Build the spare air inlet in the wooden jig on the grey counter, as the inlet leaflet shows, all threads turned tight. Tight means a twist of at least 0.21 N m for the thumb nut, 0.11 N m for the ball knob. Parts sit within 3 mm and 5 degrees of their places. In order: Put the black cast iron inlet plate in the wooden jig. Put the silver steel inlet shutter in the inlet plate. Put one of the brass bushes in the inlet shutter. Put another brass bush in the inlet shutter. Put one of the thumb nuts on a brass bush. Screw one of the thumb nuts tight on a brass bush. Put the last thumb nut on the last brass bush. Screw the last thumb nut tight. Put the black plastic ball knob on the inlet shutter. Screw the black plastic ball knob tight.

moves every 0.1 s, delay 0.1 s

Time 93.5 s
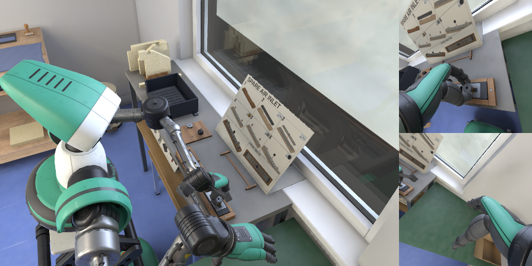C541 R517658336500600500592500538096t515488623i521606624m504606625r487607622l472604602e450677303 L513728424501600500439501421023t515474625i524437626m507435626r490460566l479461559e458674479

L499501499500507501500t501485496i499505497m499507497r500500497
L499500500500526500500t501490497i499506498m499506498l501500497
L499500500500545500500t501491498m500506498r500500497e494503543
L499500501500556500500t500491498r500500497l501499497e490509552
L499500501501559501500t499490498
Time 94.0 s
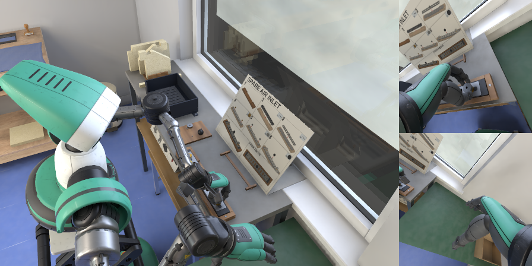C541 R517658335500600500592500538096t515488623i521606624m504606625r487607622l472604602e450677303 L513728424501600500417500444020t516471624i524437625m506435625r490460563l479461556e457674488

L499499501501560500500t499489497m500506498r500500497l500500498
L499500501500560500500l500500498
L500500501499557500500i499506498r500499497l500500498e484508533
L500500501499554500500
L500500501500552500500
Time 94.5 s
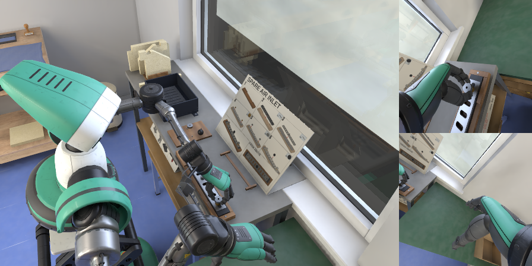C541 R517658336500600500592500538096t515488623i521606624m504606625r487607622l472604602e450677303 L513728424500600501413500548019t516470624i524437625m506435625r491459558l479460553e449679510

L500500501500551501500t498490498r499499498l500499499
L501500501500551501500
L501500501500553501500
L501500501500556501500t498489497r500498499l500499499e514510465
L501501500500558501500e519498452
